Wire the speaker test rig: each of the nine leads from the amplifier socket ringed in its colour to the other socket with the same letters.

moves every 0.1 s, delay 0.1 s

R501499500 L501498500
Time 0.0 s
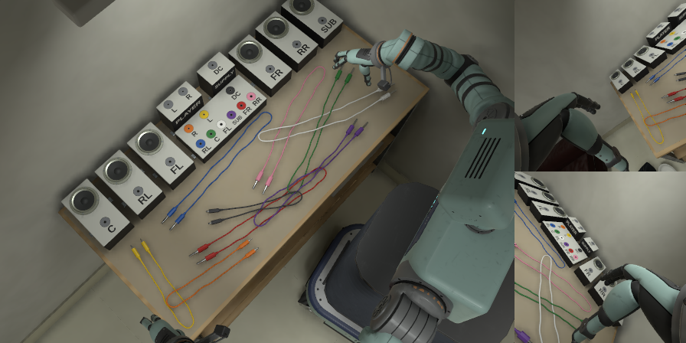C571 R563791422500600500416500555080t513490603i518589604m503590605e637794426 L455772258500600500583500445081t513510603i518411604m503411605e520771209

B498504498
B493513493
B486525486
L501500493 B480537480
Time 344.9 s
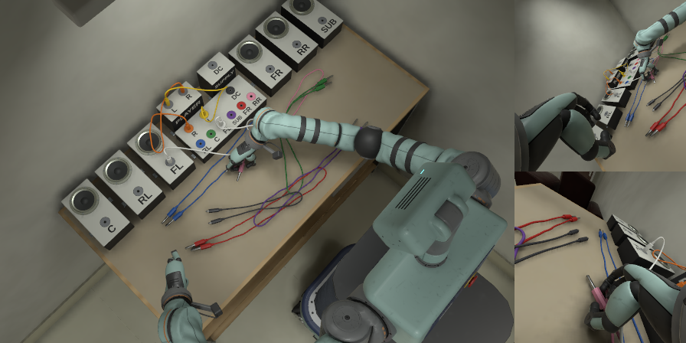C571 R488857380505598481404500473012t515522591i515557591m505536563e580822386 L453800295492597525529526408013t514478590i514443591m505463562e504752204

R511499500495507499500
R512499500492508498500
R512499501490508499500
R511499501490508499500
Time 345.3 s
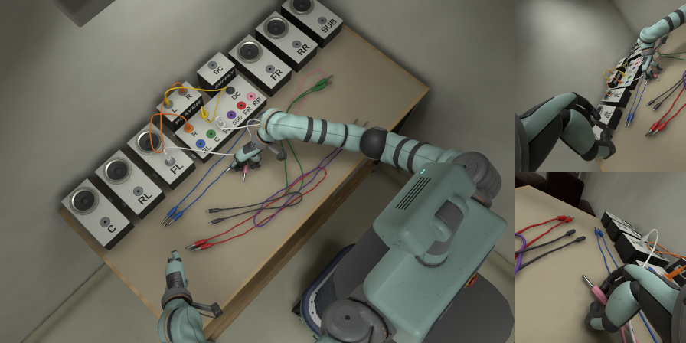C571 R492858379504596473401500485012t515522591i515557591m505536563e585826387 L453800295492596525529526408013t514478590i514443591m505463562e504752204

R509499500491506499500
R507499500494504500500
R505499500497502500500
hold
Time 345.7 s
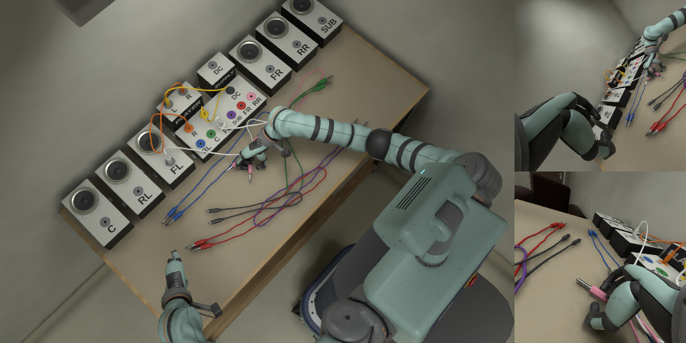C571 R496858379502592460400499494012t515522591i515557591m505536562e589829388 L453800295492596525529526408013t514478590i514443591m505463562e504752204

Ri500500501
R501498500
hold
hold
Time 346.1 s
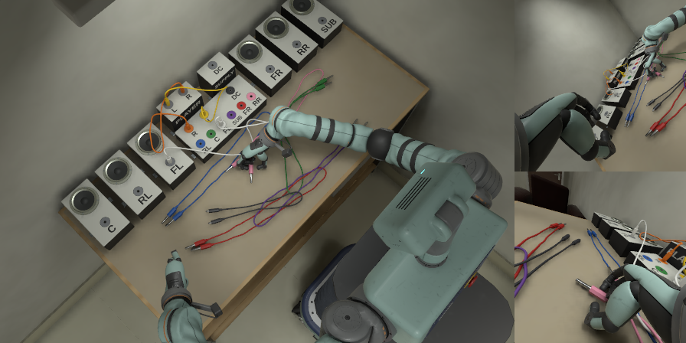C571 R496858379502591460400500494012t515522591i514557592m505536562e590829388 L453800295492596525529526408013t514478590i514443591m505463562e504752204

hold
hold
hold
R501498501t500503500i500496500
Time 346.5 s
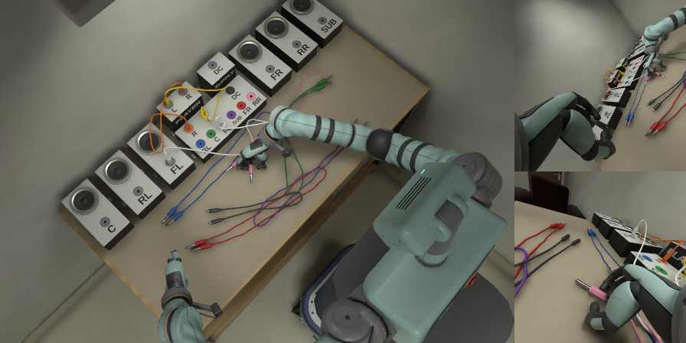C571 R496857379502592460400500494012t514522591i515557592m505536562e590829388 L453800295492596525529526408013t514478590i514443591m505463562e504752204

R501498503t500505500i500494500
hold
Ri501494500
Ri501494500
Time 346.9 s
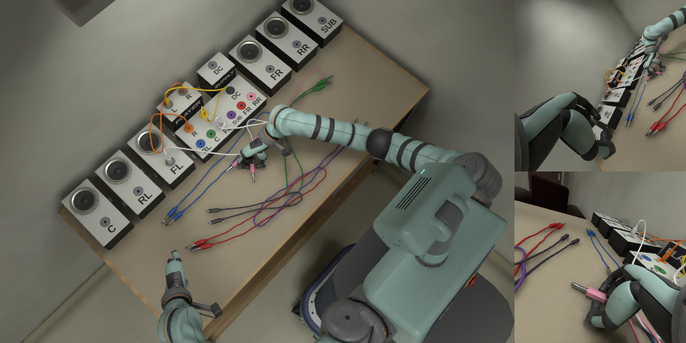C571 R496857380502592460400500494006t515525591i515553592m505536563e589829388 L453800295492596525529526408013t514478590i514443591m505463562e504752204

Rt500502499i501494499
Rt500502498i501496497m500500499
Rt501511494i502489492m500500498
Rt503519489i504483487m500500497
